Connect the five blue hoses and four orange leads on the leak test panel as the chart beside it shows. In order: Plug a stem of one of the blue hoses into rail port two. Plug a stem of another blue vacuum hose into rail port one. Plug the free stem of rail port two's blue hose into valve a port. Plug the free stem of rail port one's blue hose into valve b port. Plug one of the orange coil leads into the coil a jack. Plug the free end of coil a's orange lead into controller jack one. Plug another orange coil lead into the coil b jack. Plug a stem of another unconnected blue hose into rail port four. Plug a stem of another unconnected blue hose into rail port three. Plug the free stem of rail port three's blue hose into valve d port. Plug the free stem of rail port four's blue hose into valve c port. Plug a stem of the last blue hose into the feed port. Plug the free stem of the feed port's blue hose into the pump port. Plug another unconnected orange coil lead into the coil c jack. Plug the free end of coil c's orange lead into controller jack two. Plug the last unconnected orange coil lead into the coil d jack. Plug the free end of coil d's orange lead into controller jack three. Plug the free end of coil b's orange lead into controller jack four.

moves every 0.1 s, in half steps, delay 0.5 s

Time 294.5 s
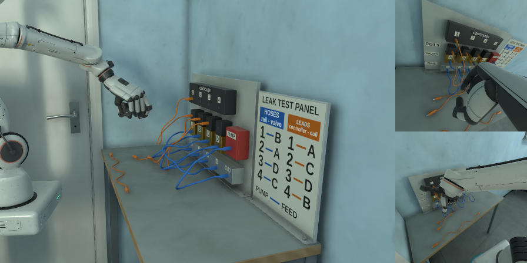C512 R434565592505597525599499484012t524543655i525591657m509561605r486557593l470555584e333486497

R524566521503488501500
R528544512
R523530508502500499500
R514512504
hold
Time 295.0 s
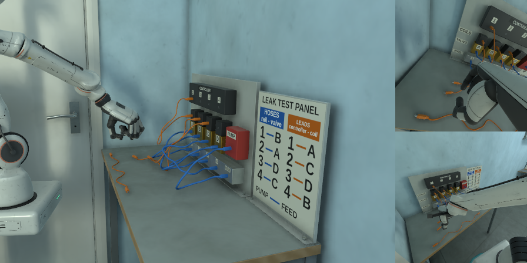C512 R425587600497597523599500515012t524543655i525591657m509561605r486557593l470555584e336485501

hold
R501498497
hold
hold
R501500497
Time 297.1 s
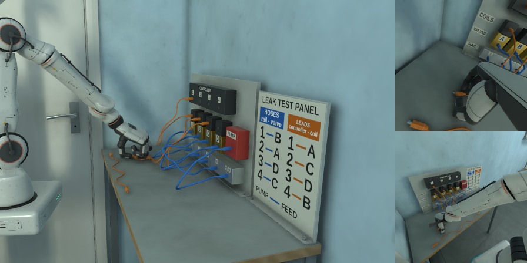C512 R433608608493597523596501526012t524543655i525591657m509561605r486557593l470555584e351485519

Ri501494500
Rt500502500i501494500
Rt500502500i500494500
Rt500503500i500494500
Rt500504500i501494500
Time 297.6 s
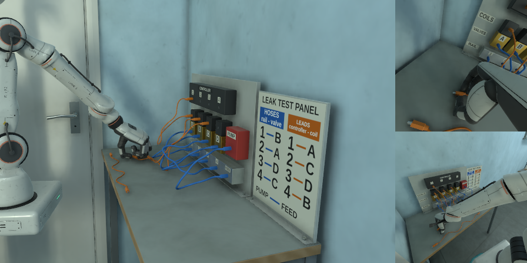C512 R433608608493597523597500526006t524547655i525587657m509561605r486557593l470555584e351485519

Rt500504500i501494500
Rt501509495i502491494m500500498r500500498l500500499
Rt503519489i504482487m500500495r500500496l500500496
Rt504527484i505476482r500500496l501500496
Rt504525485m500500495r500500496l501501496
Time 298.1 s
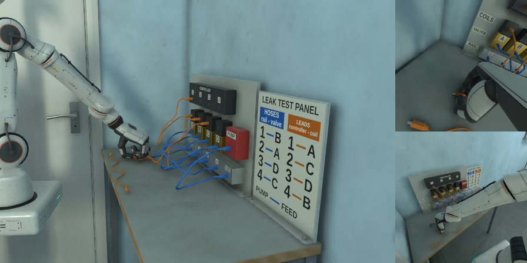C512 R433608608493597523597500526000t524550655i526579658m509561605r486557593l470555584e351485519

Rt504527484i506474482m500500495r500500496l501501496
Rr500500496
Rm500500496r500501496l500501497
Rm500500496r499501496l500501497
hold
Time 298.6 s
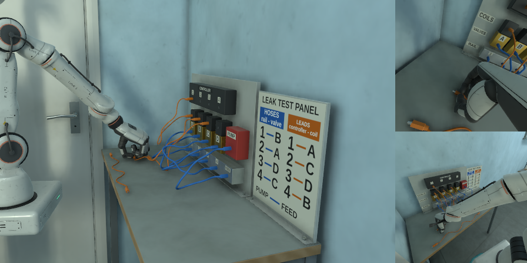C512 R433608608493597523597500526000t525553654i527576657m509562600r486557589l470556580e351485519

Rm500500496r499501497l500501497
hold
Rm500501497r500502498l500501498
hold
Rm500502499r500502499
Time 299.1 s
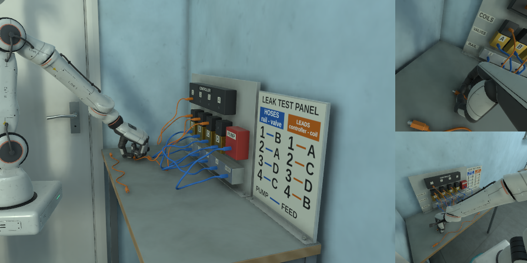C512 R433608608493597523597500526000t525553654i526576657m509562593r486558583l470558575e351485519

R499496498
R499488498501500497500
R494476497
R481464490
R470448483500502500500
R467430478500510500500
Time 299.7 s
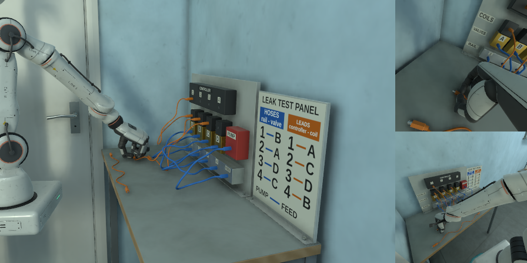C512 R433608608493597523597500526000t525553654i526576657m509564589r486560580l469559572e351485519

R474418475501520502500
R493410476501528502500
R509404479501536502500
R520406482501540502500
R527406482501542502500
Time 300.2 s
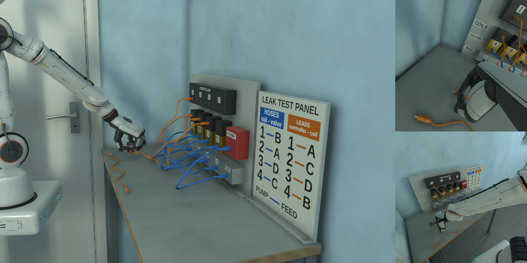C512 R428596605496597524597499523000t525553654i526576657m509564589r486560580l469559572e341484508

R533406481501544502500
R537410479502544499500
R544414477502546499500
R553420472502548499500
R560430468500548500500
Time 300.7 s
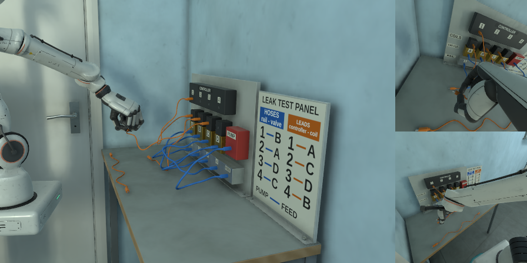C512 R429573600503596527600499493000t525553654i526576657m509564589r486560580l469559572e336486500

R566440467499548498500
R573448463501548497500
R579460462501546497500
R585468459501546497500
R587476459501544497500
